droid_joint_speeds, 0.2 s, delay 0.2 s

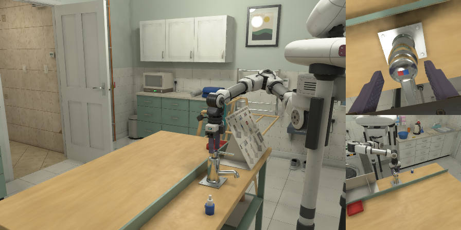R joints 29 109 -91 128 -75 77 -109, 541 221 984, -1 0 -100, 44 -90 0, 62. Torso joints 681. Base. Camera -361 1059 1407, 81 -55 -21, -56 -83 0

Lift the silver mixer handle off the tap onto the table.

[-0.01, -0.02, -0.05, 0.01, -0.05, -0.03, 0.01, 0.44, 0.000, 0.000, 0.000, 0.00]
